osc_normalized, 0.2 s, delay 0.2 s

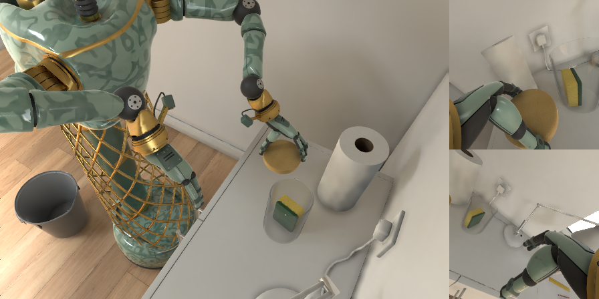R 397 -168 264, 0 0 -100, 97 -24 0, 80, tips 13 -7 104, 18 86 105, 3 86 105. L 503 106 118, 14 -31 -94, -94 -35 -2, 81, tips 13 14 101, 18 -93 102, 3 -91 104. Camera 640 -409 848, -31 50 -81, 85 52 0

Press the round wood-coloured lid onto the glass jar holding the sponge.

[0.000, 0.000, 0.000, 0.000, 0.000, 0.000, -1.00, 0.000, 0.000, 0.000, 0.000, 0.000, 0.000, 0.000, 0.000, 0.000, 0.089, -0.147, 0.202, 0.001, 0.002, -0.038, -0.97, 0.000, 0.000, 0.000, 0.000, 0.000, 0.000, 0.000, 0.000, 0.000]
